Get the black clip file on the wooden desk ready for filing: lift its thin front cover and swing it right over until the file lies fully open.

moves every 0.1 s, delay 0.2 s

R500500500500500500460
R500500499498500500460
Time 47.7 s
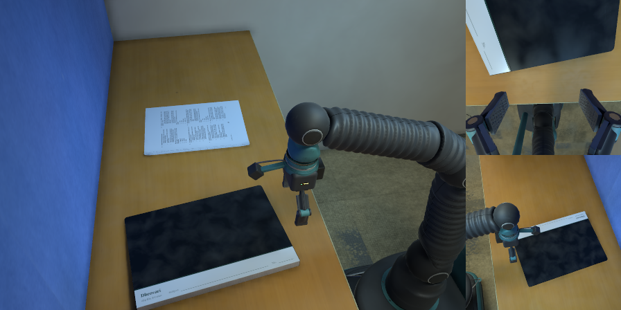C546 R531678386500600500485500599096e620656396

R501500498495500500460
R503500497490500501500
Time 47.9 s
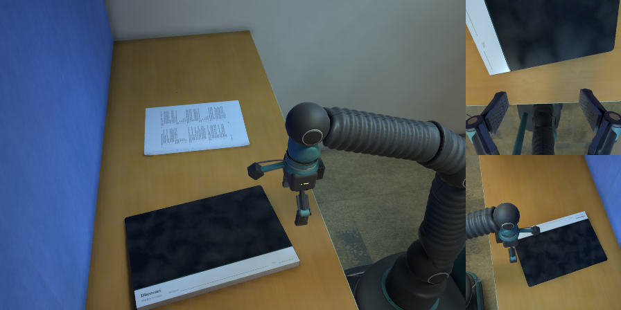C546 R531678386500600500485500599096e620656396

R505500495484501502460
R506501493478502503460
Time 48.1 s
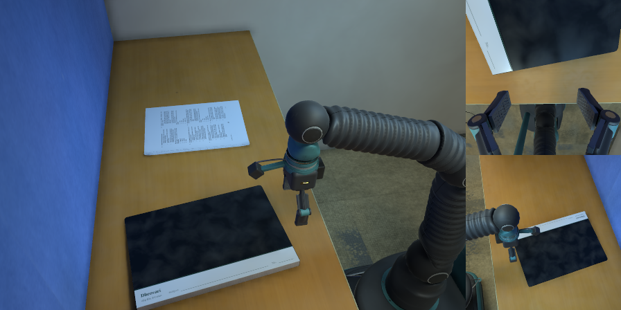C546 R531678385500600495485505599085e620656396

R506502492474504504460
R506503492472507505477
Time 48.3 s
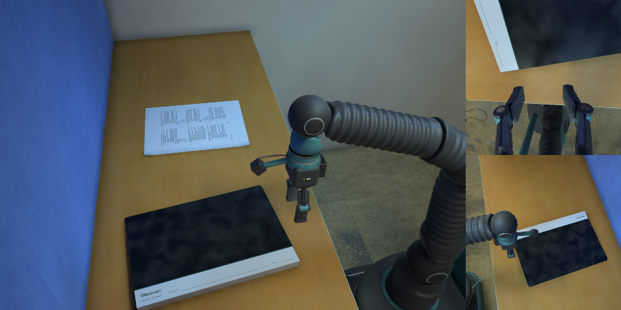C546 R533678384498598482486517597045e623655397

R507504491472510505500
R507505491472512505500
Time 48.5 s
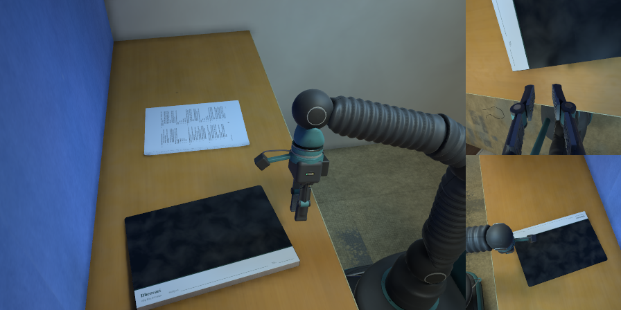C546 R534678382494593463488536593017e627655398

R506506492472515505500
R506507493473517505500
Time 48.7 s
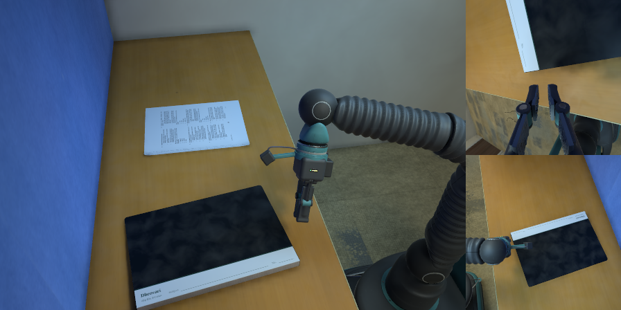C546 R536680380485580442495558581013e637654398

R506508492473519505500
R506510492474522504500
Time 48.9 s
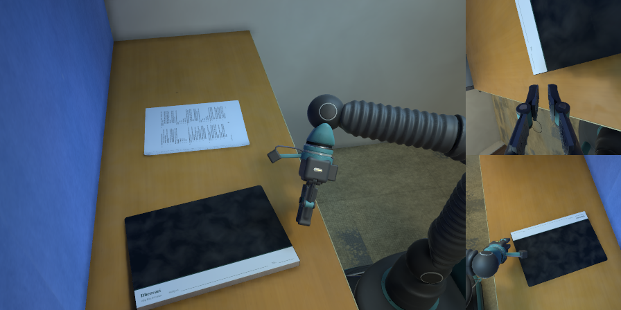C546 R537681378474566430502573568013e645655396

R505511493475524504500
R505511494478523503500
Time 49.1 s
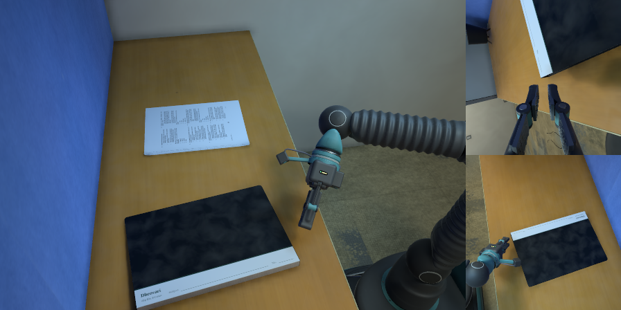C546 R538683377464555424507582556013e649655394

R504510496482520502500
R503508497487515501500
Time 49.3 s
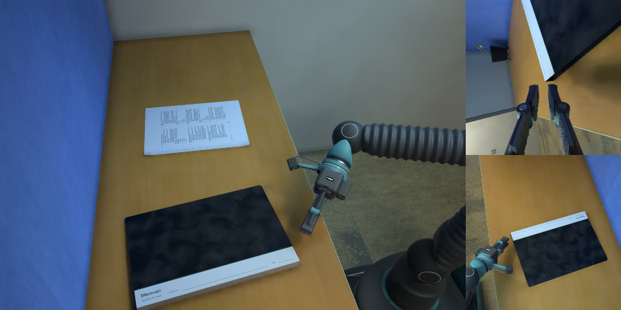C546 R539685375450540423513591539013e658656391

R502505498492509500500
R501502499496505500500
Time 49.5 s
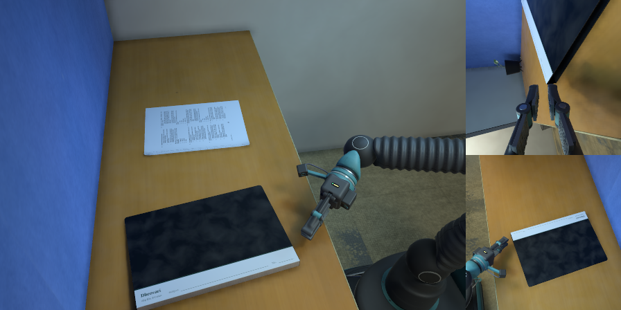C546 R539687375439530427516595525013e665658389

R501501500
hold
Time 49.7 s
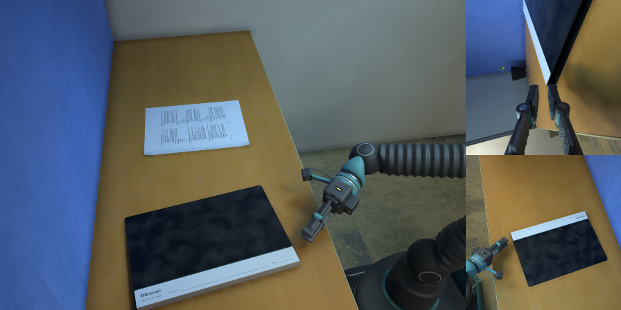C546 R540688374434526429517597519013e669660388

R500500500
hold
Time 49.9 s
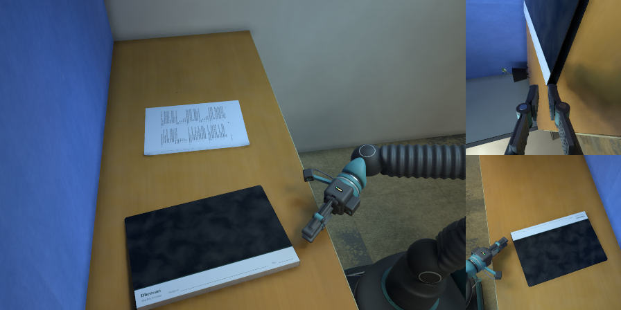C546 R540688374434526429517597519013e670660388

R499502499
R499505498
R496508495
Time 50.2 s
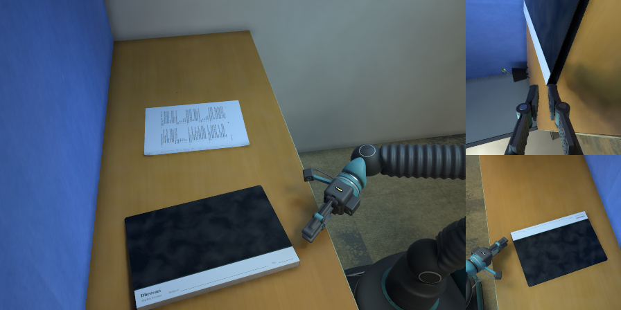C546 R540688374434526429517597519013e670660388

R493511492
R490510491
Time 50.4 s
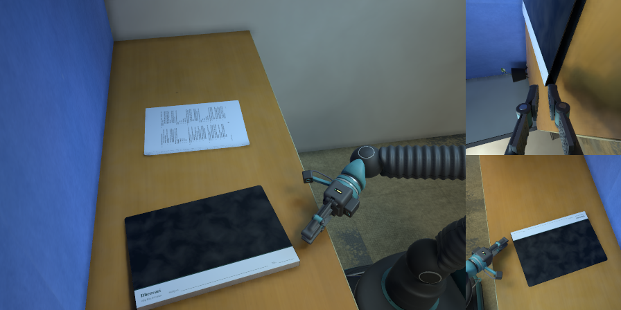C546 R540690374434526429517597519013e670660388

R488506491
R488503492
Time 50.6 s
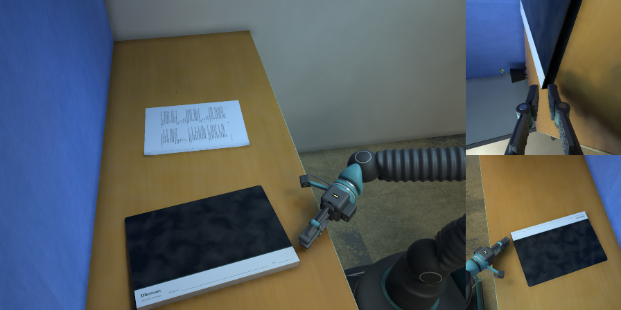C546 R538692372434526429517597519013e668659390

R490501494
R493500496
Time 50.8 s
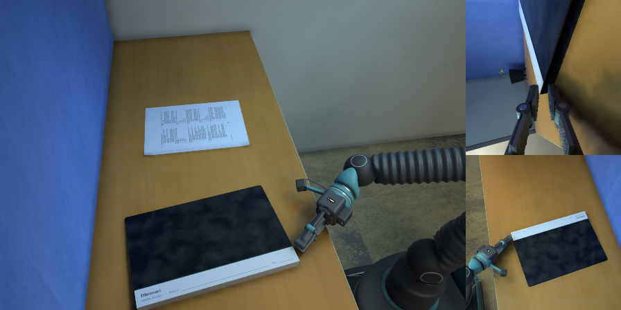C546 R535693370434526429518597519013e666658391

R495500498
R497500499
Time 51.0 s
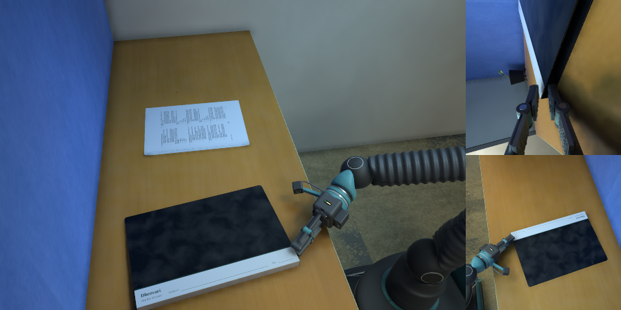C546 R533693369434526429517597519013e664658393

hold
hold
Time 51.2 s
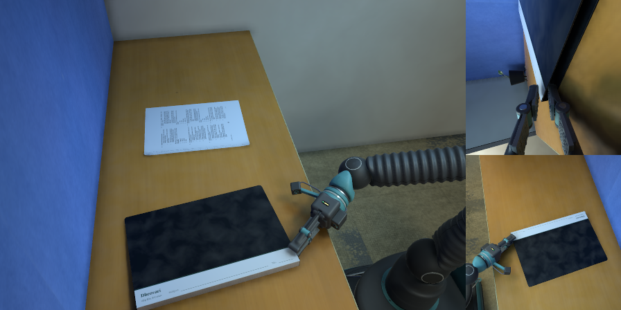C546 R532693368434526429517597519013e663658393

R500499500500500500487
hold
R500499500
R500498500501500500500
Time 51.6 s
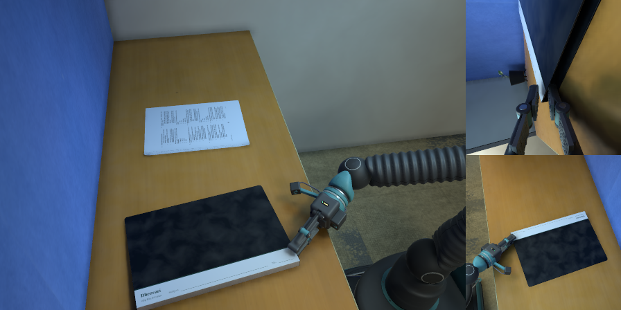C546 R532693368434526429517597519013e663657393

hold
R501499499503500501500
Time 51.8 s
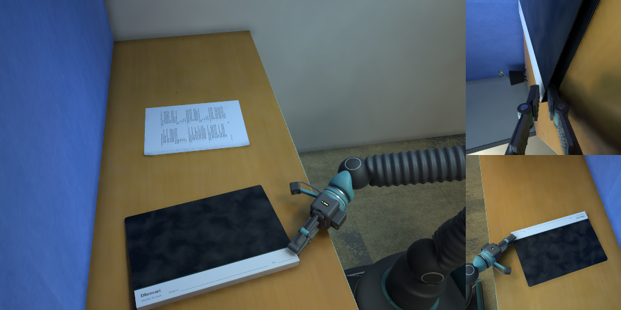C546 R532693368434526429518597519007e663657393

R501499499505500502500
R501497498509500504500
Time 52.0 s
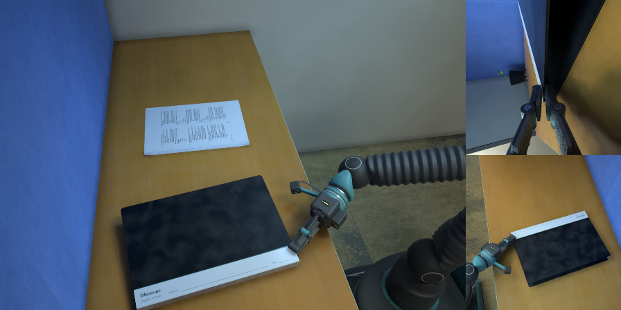C546 R532693368434526429517597520004e663658393

R501496498513500507500
R501495497516498511500
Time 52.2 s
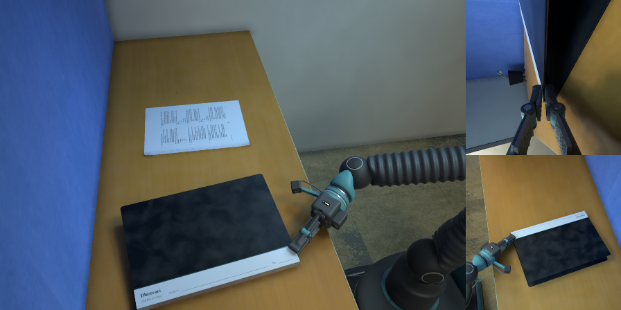C546 R532692368434527430515596523003e664658393

R501495496518497515500
R502495495521496517500
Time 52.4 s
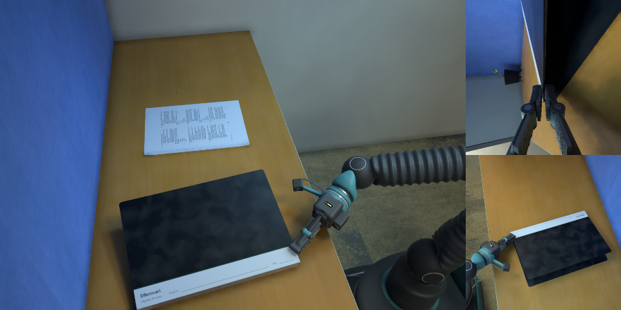C546 R532692367432529433510595531003e666658394

R503494494523495517500
R503494492527496515500
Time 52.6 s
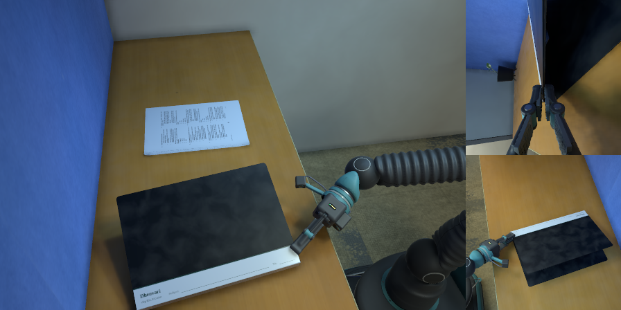C546 R532690366430530435499590543002e668659394

R503495491530497512500
R503495491530499510500
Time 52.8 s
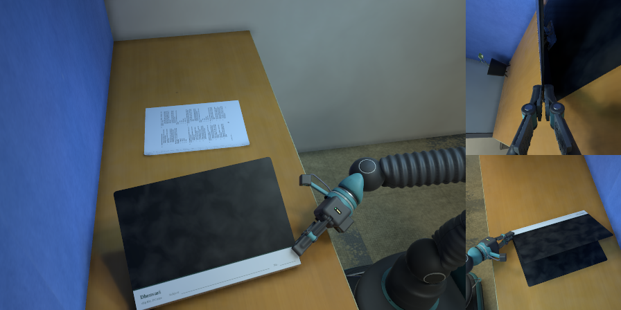C546 R533689365429532438486581557002e670659396

R503497492527499508500
R503498493524499508500
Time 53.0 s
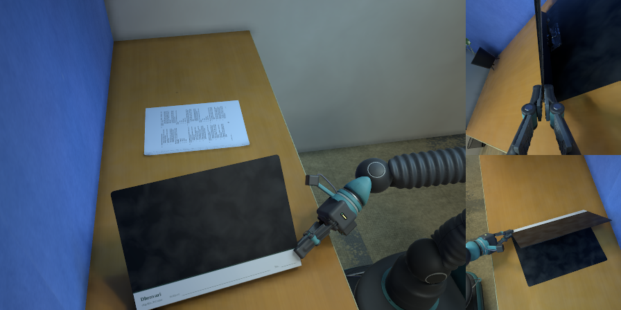C546 R534688363427538444478565573002e673660399

R503499493522500507500
R502499493521500506500
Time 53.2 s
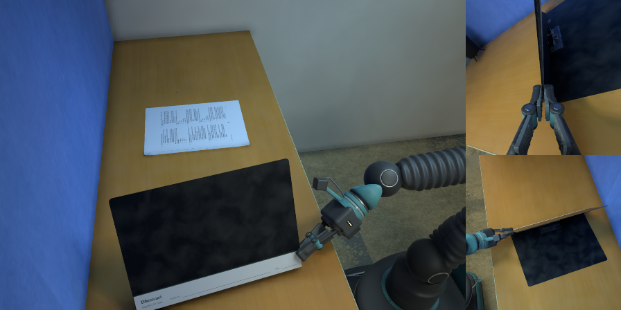C546 R534687361423545454474543586002e674661404

R502500493521499506500
R502501494521499506500
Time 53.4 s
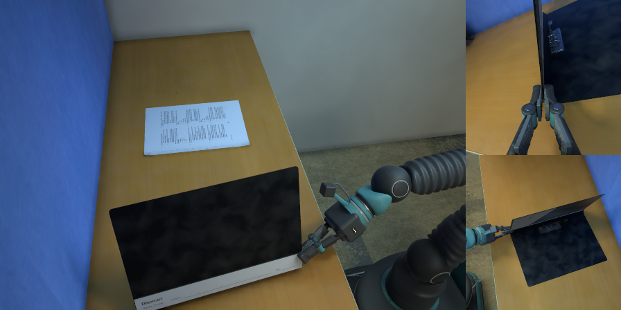C546 R535687360421547460473532591002e674661406

R503501493521500506500
R502501493520500506500
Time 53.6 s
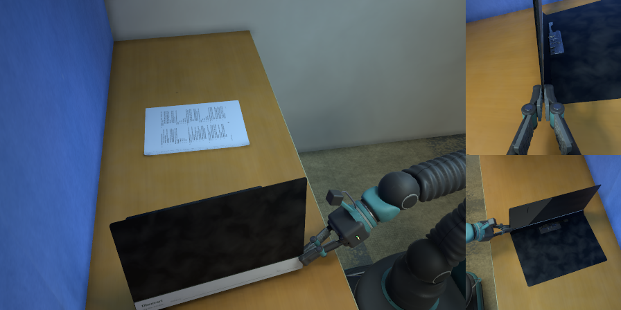C546 R535687358419549467471516594002e673661410

R502502492522500506500
R502503492526500507500
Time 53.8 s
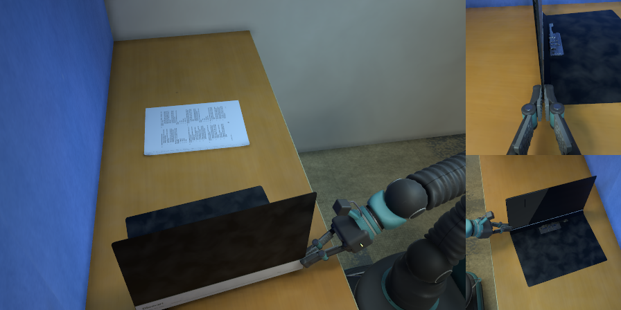C546 R536687357417550475471500596002e671661413

R503503491529500508500
R503504491532500509500
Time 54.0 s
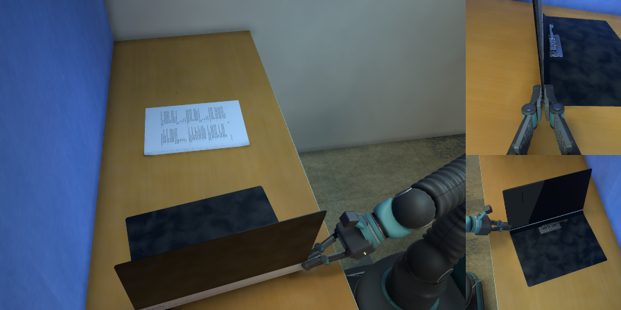C546 R536687355415549482471484594002e668660416

R502504491534499510500
R502505491534498509500
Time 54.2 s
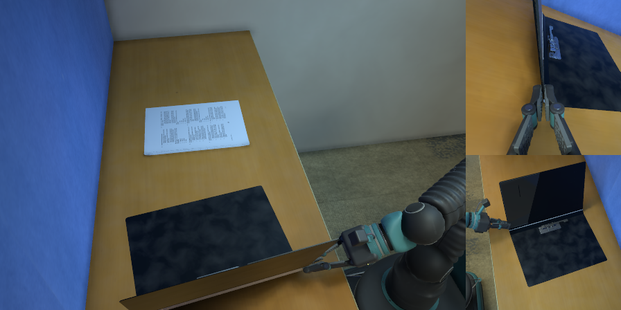C546 R537688353412546492473463589002e664660418

R502505492534496506500
R502506493533495503500
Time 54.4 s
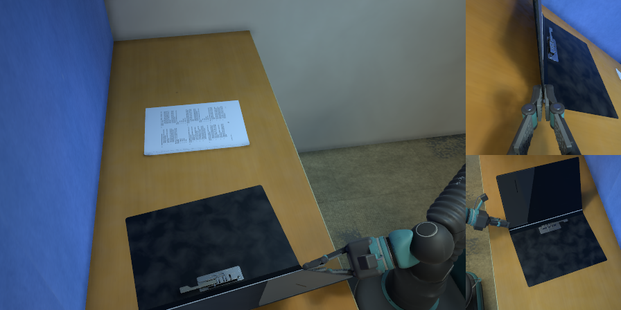C546 R537689351409541503476440576002e658658418

R501506495531495500500
R501506496529496498500
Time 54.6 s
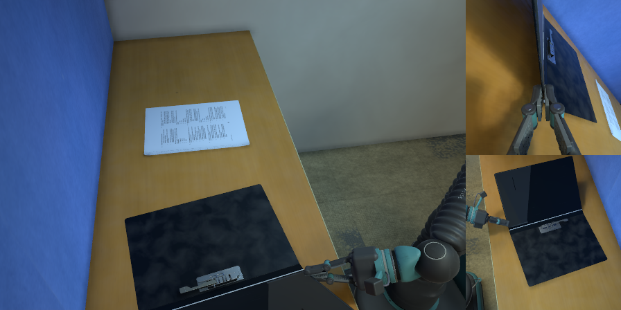C546 R538690349406533512478418553002e653657416

R501505497527497497500
R500504498523499498500
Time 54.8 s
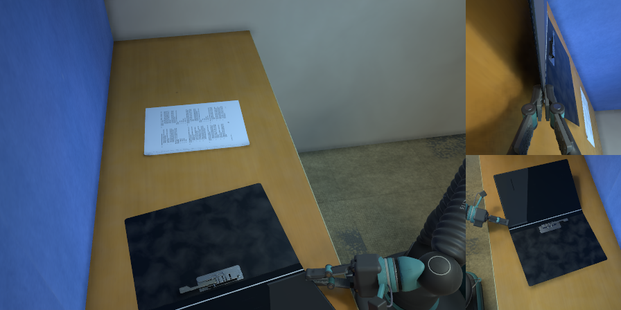C546 R538691348406530515478410538002e651657415

R500503499517500500500
R500502500511500500500
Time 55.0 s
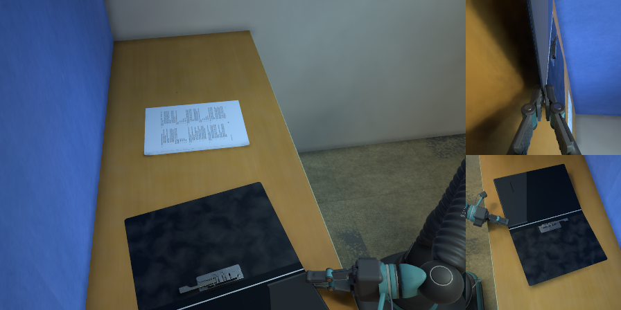C546 R538692348406527519476405518003e649656413

R500501501507500499500
hold
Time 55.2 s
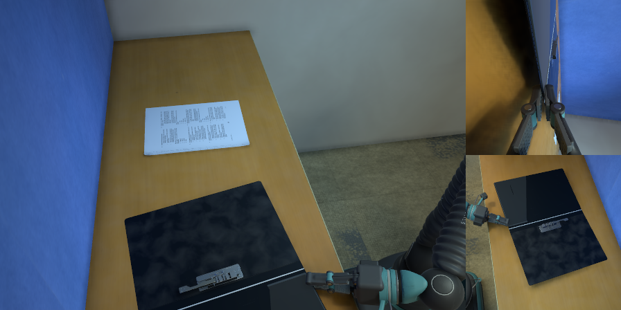C546 R538693347405523522477403505003e648656411

hold
R500500500500501498510
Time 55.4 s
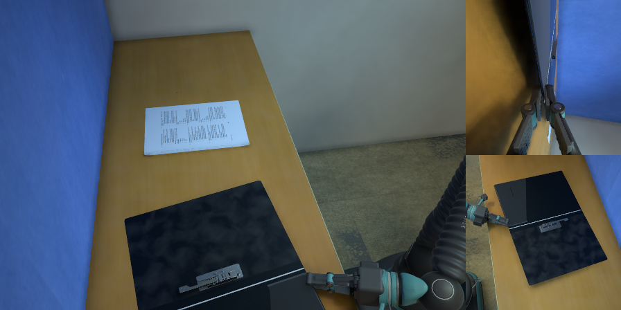C546 R538693347405521522478402500003e647656411

R500500500500501499507
hold
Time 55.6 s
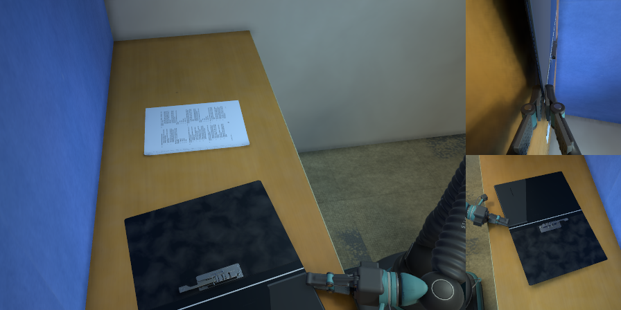C546 R538693347405521523478402499003e647656411

hold
hold
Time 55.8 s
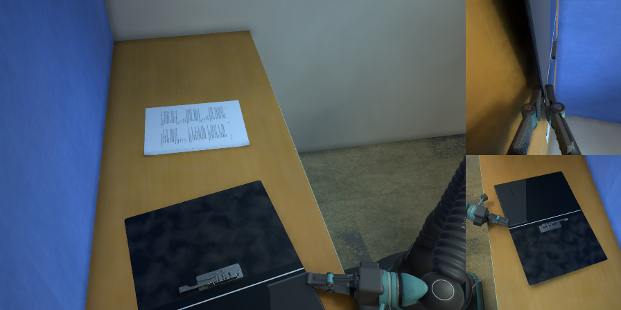C546 R538693347405521523478402499006e647656411

R499499501499501494500
R499499501497501486500
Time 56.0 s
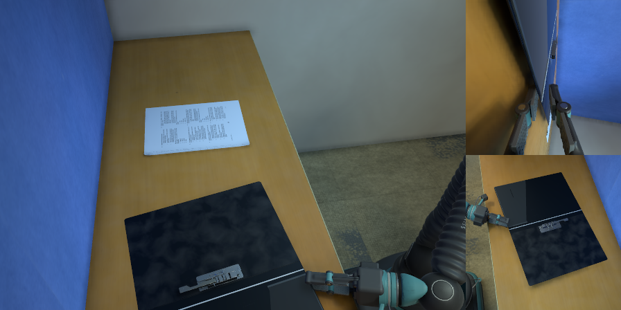C546 R538693347405522523478403499016e647656411

R501499500496501482500
R503499499496501482500
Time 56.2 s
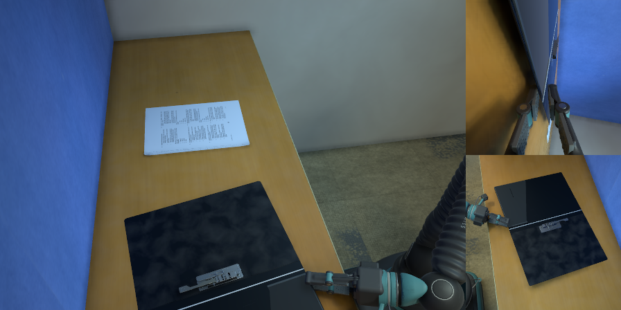C546 R538693348406525524474403500013e647656411

R507498497496501483500
R512498496496501485500
